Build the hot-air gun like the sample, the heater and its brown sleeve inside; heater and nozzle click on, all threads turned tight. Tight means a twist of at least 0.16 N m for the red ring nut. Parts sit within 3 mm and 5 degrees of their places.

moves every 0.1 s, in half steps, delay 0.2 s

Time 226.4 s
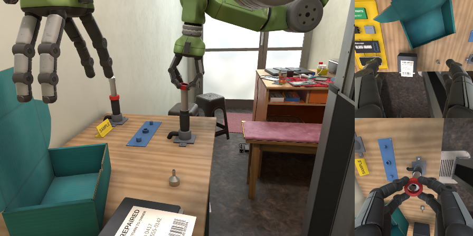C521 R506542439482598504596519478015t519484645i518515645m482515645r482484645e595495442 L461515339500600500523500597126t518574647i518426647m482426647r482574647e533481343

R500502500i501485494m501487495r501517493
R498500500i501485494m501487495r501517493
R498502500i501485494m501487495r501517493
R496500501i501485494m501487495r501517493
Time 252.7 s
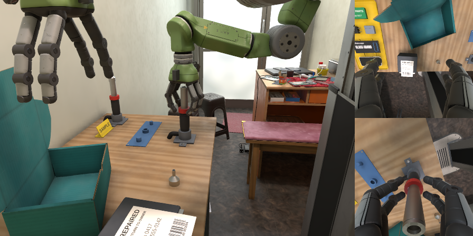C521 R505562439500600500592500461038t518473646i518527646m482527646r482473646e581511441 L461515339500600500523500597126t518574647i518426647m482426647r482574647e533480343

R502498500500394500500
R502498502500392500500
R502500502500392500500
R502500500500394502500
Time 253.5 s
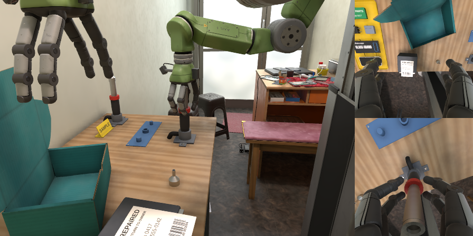C521 R505562439500600500536500593038t518473646i518527646m482527646r482473646e582507441 L461515339500600500523500597126t518574647i518426647m482426647r482574647e533480343

hold
hold
R502498502500504500500t500502500i500498500m500498500r500502500
R502498502500506500500t500507500i500492500m500492500r500508500
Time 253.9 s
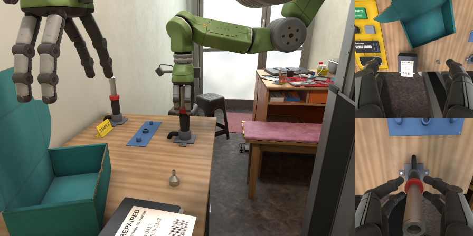C521 R505562439500600500518500598038t518473646i518527646m482527646r482473646e582507441 L461515339500600500523500597126t518574647i518426647m482426647r482574647e533480343

R502498500500506500500t500511500i500489500m500489500r500511500
R502500500500508500500t500511500i500489500m500489500r500511500
R502500500500508500500t500502500i500499500m500499500r500501500
R502500500500508500500t500504498i500492497m500492497r500508497
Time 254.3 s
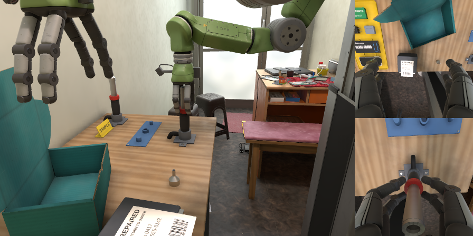C521 R505562439501600500522500598023t518481646i518520646m482520646r482480646e582507441 L461515339500600500523500597126t518574647i518426647m482426647r482574647e533480343

R502500500500518500500t500512494i500480491m500480491r500519491
R502500500500532502500t500517492i500474488m500474488r500525488
R502498500500556502500t500512495i500481492m500482492r500519492
R502496500498580500500m500484493
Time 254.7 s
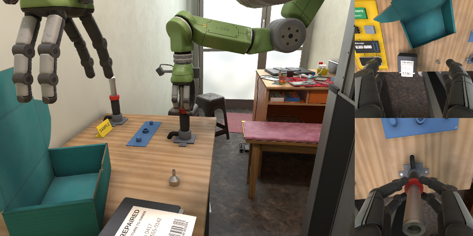C521 R505562439501600500533500594017t519483645i518516645m482515645r482484645e582508441 L461515339500600500523500597126t518574647i518426647m482426647r482574647e533480343

R502498500498598500500
R502498500500606500500t499512495i500480491m500483492r500520491
R502498500500608500500t499514494i500477489m500480490r500523489
R502498500500610500500t499516492i500475487m500477488r500526487
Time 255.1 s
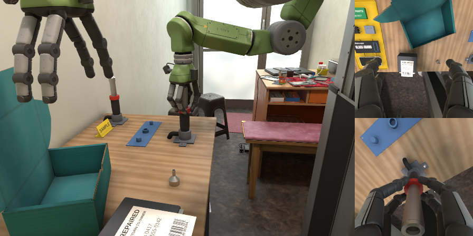C521 R505563439500600499587500549016t519484645i518516645m482515645r482484645e582510441 L461515339500600500523500597126t518574647i518426647m482426647r482574647e533480343

R502498500500610500500t500517492i500473486m500476487r500527486
R502496500500610500500i500474487m500476488
R502496502500610500500
R502496502500610500500
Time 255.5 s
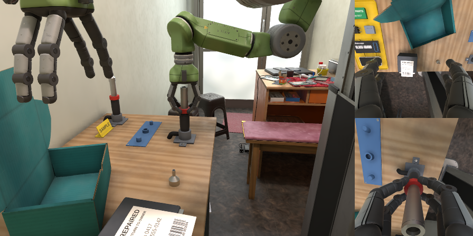C521 R505563439499600500598501479015t519484644i518515645m482514644r482484645e582512441 L461515339500600500523500597126t518574647i518426647m482426647r482574647e533480343

R502496502500610500500
R502496502500610500500
R502496502500610500500
R502496502500610500500
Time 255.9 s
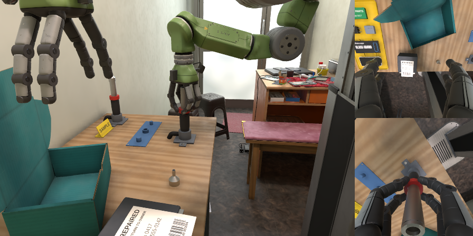C521 R505563439499600500551500414014t520485644i518515645m482514644r482484645e582514441 L461516339500600500523500597126t518574647i518426647m482426647r482574647e533480343

R502496502500610500500
R502496502500610500500
R504496501498610500500
R504496501498610500500
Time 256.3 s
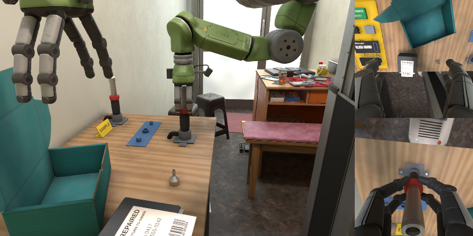C521 R505563439500600501472501404014t520485644i518515645m482514644r482484645e581516441 L461516339500600500523500597126t518574647i518426647m482426647r482574647e533480343

R504496501500610500500
R504496499500606500500
R504496499500578500500
R504496499500550500500t498515493i501473486m501476488r501527486
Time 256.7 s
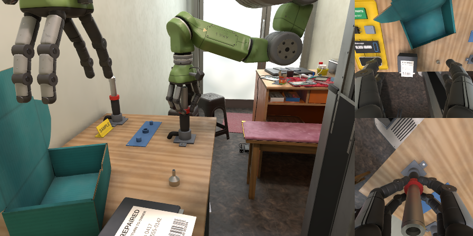C521 R505563439500600501411500455014t520485644i518515645m482514645r482484645e581517441 L461516339500600500523500597126t518574647i518426647m482426647r482574647e533480343

R504496499500536500500i501473486m501476488r501527486
R504496499500532500500i501474486m501476488r501527486
R504496499500532500500i501474487m501476488r501526487
R502496500498532500500t499516493i501474487m501476488r501526487
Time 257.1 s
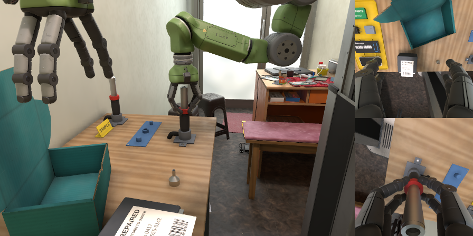C521 R505563439500600501400500495014t519485644i518515645m482514645r482485645e580517441 L461516339500600500523500597126t518574647i518426647m482426647r482574647e533480343

R502496500498524500500i501474487m501475488r501526487
R504496499500516500500i501474487m501476488r501526487
R504496499500512500500i501474487m501476488r501526487
R502496500500512500500i501474487m501475488r501526487
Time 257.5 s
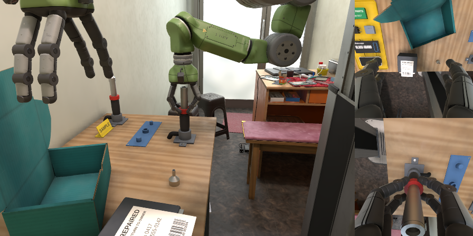C521 R505563439500600500401500512014t519485645i518515645m482514645r482485645e580518441 L461515339500600500523500597126t518574647i518426647m482426647r482574647e533480343

R502496500500512500500i501474487m501475488r501526487
R504496499500512500500i501474487m501476488r501526487
R504496499500514500500i501474487m502476488r501526487
R502496500500514500500i502474486m502475487r502525487
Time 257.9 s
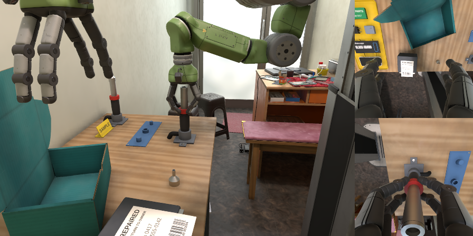C521 R505563439501600500402501519014t519485645i518515645m482515645r482485645e580518441 L461515339500600500523500597126t518574647i518426647m482426647r482574647e533480343

R502496500500512500500i502474486m502475487r502525487
R502496500500512500500i502474487m502475488r502525487
R502496500500514502500i502474487m502475488r502525487
R502496500500514502500i502474487m502475488r502525487
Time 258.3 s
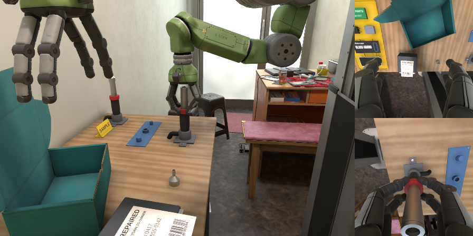C521 R505563439501600500404501528014t519485645i518515645m482515645r482485645e580518441 L461515339500600500523500597126t518574647i518426647m482426647r482574647e533480343

R502496500500512500500t499517492i502474487m502475488r502525487
R502496500500512500500i502475487m502475488r502525487
R502496500500514500500i502475487m502475487r502525487
R502498500500498500500i502475487m502475487r502525487
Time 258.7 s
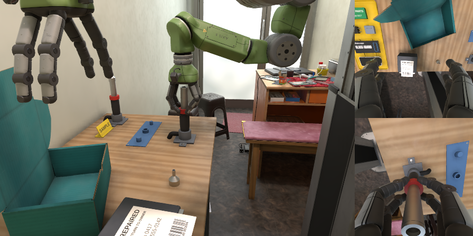C521 R505563439500600500406500535014t519484645i518514645m482515645r482486645e580518441 L461515339500600500523500597126t518574647i518426647m482426647r482574647e533480343

Ri502475487m502475487r502525487
Ri502475487m502475487r502525487
Ri502475487m502475488r502525487
Ri502475487m502475488r502525487
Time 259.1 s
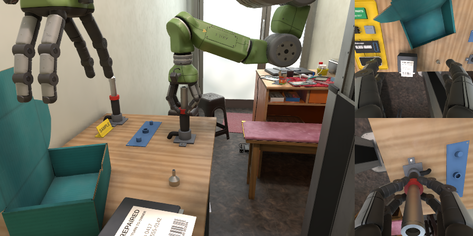C521 R505563439500600500406500534014t519484645i518514645m482515645r482486645e580518441 L461515339500600500523500597126t518574647i518426647m482426647r482574647e533480343

Rt499514494i501479490m501480491r501521490 L504500497
R502498500500500500500t500505498i501492497m501492497r501508497 L505502481500494500500
R502498500500498500500t500499500i500501500m500501500r500499500 L510502460500488500500
Rt500499500i500501500 L515504439500480500500
Rt500499500i500501500m500501500r500499500 L519510422500476502500
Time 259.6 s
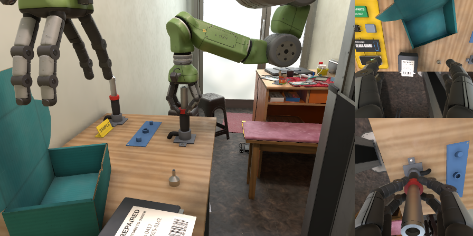C521 R505563439501600500406500533016t519483645i518515645m482516645r482484645e580518441 L462516335500600500519500598126t518574647i518426647m482426647r482574647e534481343

Rt500498500i500501500m500502500r500499500 L520518416500474502500e504522483
R502496500t500495500i500506500m500506500r500494500e498504500 L518528418498474500500e499530482
R502472500500502500500t499486501i500514501m500514501r500486501e496494501 L514536433498478500500e500528486
R502444498500504500500t499482501i500522500m500521500r500479500 L513540450498484500500
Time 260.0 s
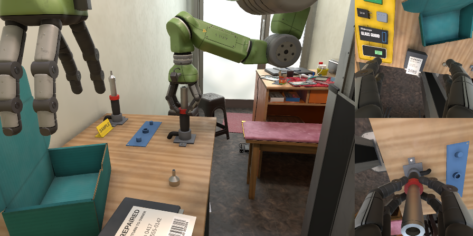C521 R505563439500600500406500533022t519480645i518519646m482519645r482481645e580518441 L466520318500600500500500600126t518574647i518426647m482426647r482574647e535485339

R500430484500494500500t500487501i500516501m500515501r500485501 L510540470498492500500
R495430464500478500500i500508500 L506534487498496500500
R488458433500458500500 L503518495e504504501
R482494406500440500500
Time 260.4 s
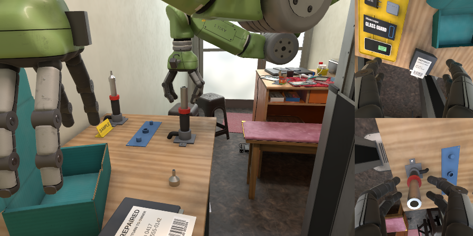C521 R504549435500600500404500527057t519464646i518537646m482537646r482463646e576514441 L467529310500600500492500600126t518574647i518426647m482426647r482574647e535490337

R478516392500432500500
R479526390498430500500
R479532390498432500500
R479538390498432500500
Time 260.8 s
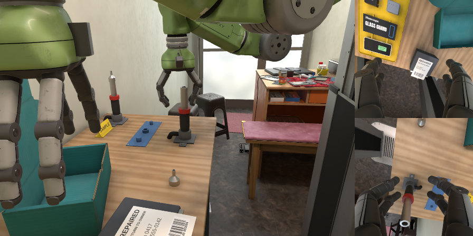C521 R500551414500600501402500480057t519464647i518537646m482537647r482463647e568513438 L467530310500600499492500600126t518574647i518426647m482426647r482574647e536490338

R480548392498432500500
R480556396496434501500
R483562412496444501500
R487568429496456501500
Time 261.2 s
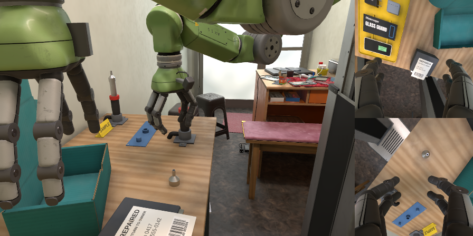C521 R495561390501600501424502435057t519464647i518537646m482537647r482463647e559514429 L467530310500600499492501600126t518574647i518426647m482426647r482574647e536490338

R493562455496472503500
R497550478496486503500
R499530494
hold
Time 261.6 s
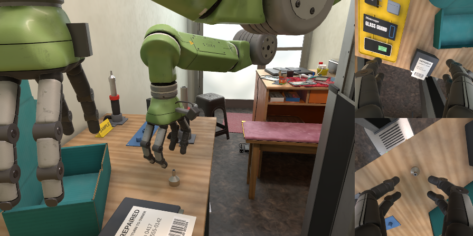C521 R493574379501600501441501419057t519464647i518537646m482537647r482463647e555513425 L467530310500600500492500600126t518574647i518426647m482426647r482574647e536490338

hold
R502500502
hold
hold
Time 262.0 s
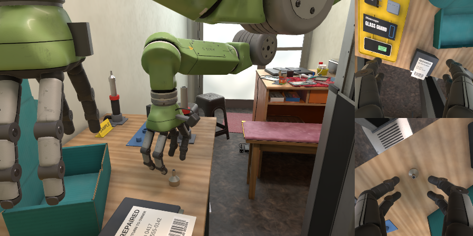C521 R493575379500600500441500419057t519464647i518537646m482537647r482463647e555514425 L467530310500600500492500600126t518574647i518426647m482426647r482574647e536490338

L504498501
R503500504 L505496503
R503500504500498500500
hold
hold
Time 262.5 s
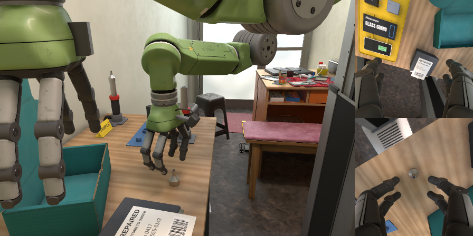C521 R493575379500600500442500419057t519464647i518537646m482537647r482463647e555514425 L467529310500600500492500600126t518574647i518426647m482426647r482574647e536489338

R502524502t500502500i500498500m500498500r500502500
R502548502t500505500i500495500m500495500r500505500
R502550502
R502540500t500505500i500495500m500495500r500505500
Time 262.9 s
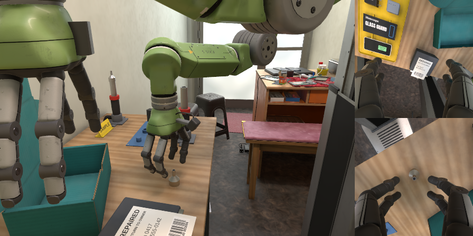C521 R493581379501600500442501419054t519465647i518535646m482536647r482464647e555514425 L467529310500600500492500600126t518574647i518426647m482426647r482574647e536489338

R502526502t500505500i500495500m500495500r500505500
R502512502m500495500r500505500
Rm500496499r500504499
Rt500510498i500486497m500486497r500515497
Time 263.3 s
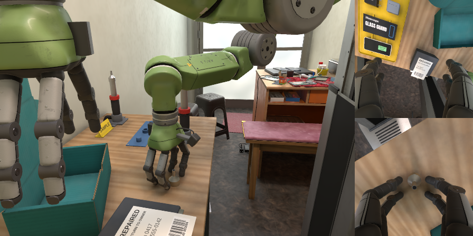C521 R493587379500600500442500419042t519472647i518530646m482530647r482470647e555514425 L467529310500600500492500600126t518574647i518426647m482426647r482574647e536489338

Rt500518494i500475492m500475492r500525492
Rt500499501i500501501m500501501r500499501
Rt500492502r500490503
Rt500491502i500510503r500485504
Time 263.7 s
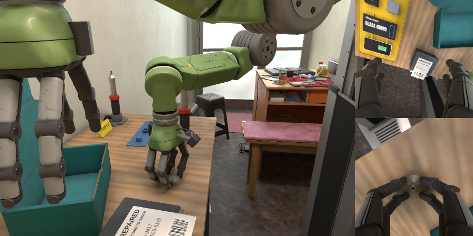C521 R493587379500600500442500419023t519480645i518519644m482513642r482488642e555514425 L467529310500600500492500600126t518574647i518426647m482426647r482574647e536489338

Rt500502500i500499501m500499501r500501501
Rt500511500i500490500m500491500r500509500
Rt500512500i500487500m500489500r500511500
Rt500503499i500494498m500495499r500505499
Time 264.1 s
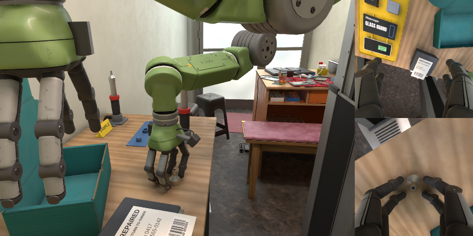C521 R493587379500600500442500419031t519477647i518524647m482522647r482478647e555514425 L467529310500600500492500600126t518574647i518426647m482426647r482574647e536489338

Rt500509496i500484494m500486495r500514495
Rt500518491i500473487m500477488r500523488
Rt500523489i500469484m500473485r500527485
Rt500522490i500470485m500482490r500518490
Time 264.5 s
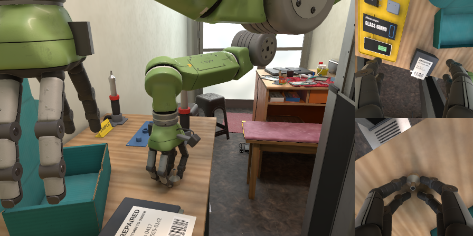C521 R493587379500600500442500419022t519481646i518518646m482507642r482493642e555514425 L467529310500600500492500600126t518574647i518426647m482426647r482574647e536489338

Rt500523490i500468484m500482490r500518490
Ri500468485m500482491r500518491
hold
R502494502
R502474502
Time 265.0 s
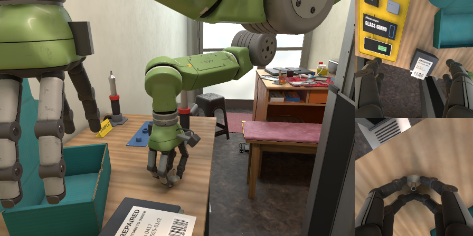C521 R493587379500600500442500419020t519482646i518519646m482505642r482495642e555514425 L467529310500600500492500600126t518574647i518426647m482426647r482574647e536489338

R501448506
R503424520
R505410536
R508408551502500498500
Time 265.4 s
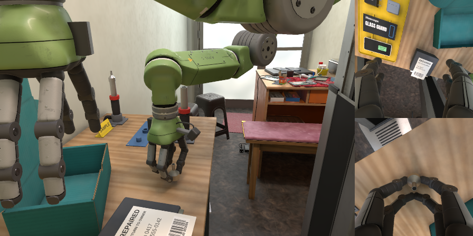C521 R493580380500600500442500419020t519482646i518519646m482505642r482495642e556514426 L467529310500600500492500600126t518574647i518426647m482426647r482574647e536489338

R508414566
R509424575504500497500
R510430581
R509436586504500497500
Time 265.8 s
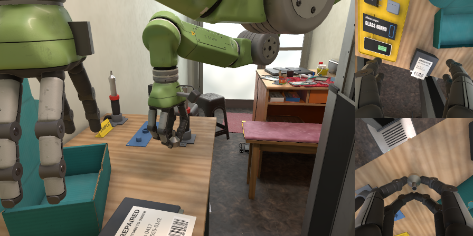C521 R494560392500600500442500419020t519482646i518519646m482505642r482495642e559514431 L467529310500600500492500600126t518574647i518426647m482426647r482574647e536489338

R510440592
R512446595504500497500
R513450597506500497500
R511454599
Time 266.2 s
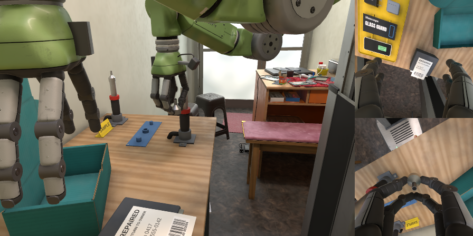C521 R496547411501600501442501419020t519482646i518519646m482505642r482495642e564509436 L467529310500600500492500600126t518574647i518426647m482426647r482574647e536489338

R511460601504500497500
R512470595504500497500
R511480585506500497500t500521491i500467484
R508496566
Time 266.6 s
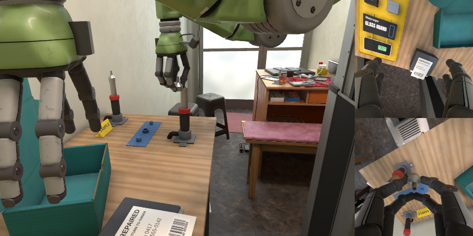C521 R498537434502600503442503419020t519482646i518519646m482505642r482495642e569500440 L468529310500600500492500600126t518574647i518426647m482426647r482574647e536489338

R505506544
R505506521
R503502508
hold
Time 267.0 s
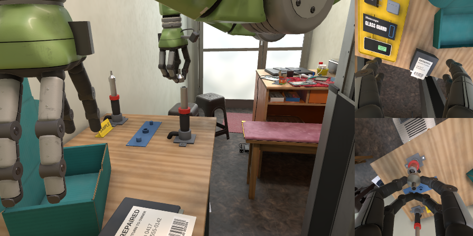C521 R499537444503600504442505419020t519482646i518519646m482505642r482495642e570499441 L467529310500600500492500600126t518574647i518426647m482426647r482574647e536489338

hold
hold
R506502497
R507504495
R509506495
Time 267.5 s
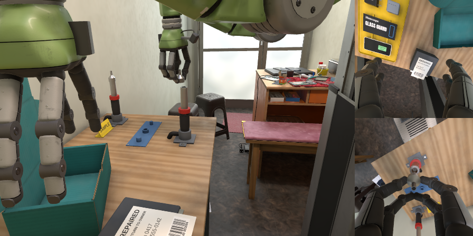C521 R499537444503600505442506419020t519482646i518519646m482505642r482495642e570500441 L467529310500600500492500600126t518574647i518426647m482426647r482574647e536489338

R509506495
R509506495
R509506495500498502500
R509506495e510502500
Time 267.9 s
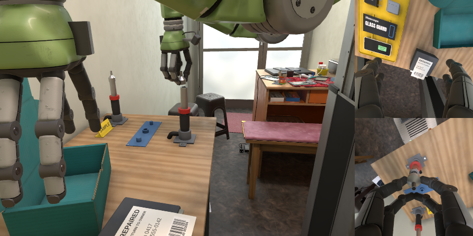C521 R500538443503600505442506419020t519482646i518519646m482505642r482495642e571501441 L467529310500600499492500600126t518574647i518426647m482426647r482574647e536489338

R505504495502500500500e506494499
R504506497505500495500
R502506498
R500504500
